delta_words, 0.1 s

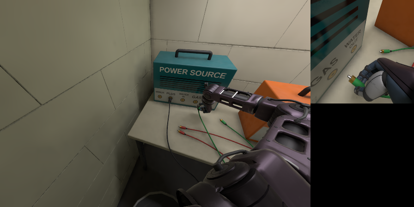R 289 488 479, -41 81 41, 87 49 -10, 10, tips 12 27 104, 19 50 105, 5 50 105, -8 34 48, -18 34 44. Base. Head -28 43. Camera 1360, 0 68 73, 100 0 0

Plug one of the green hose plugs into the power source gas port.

R left 14 down 13 away 15 tipaway 3 cw 5 tipleft 4 close 10t503519493i498489496m499490496r500500500l500501499 B500500500
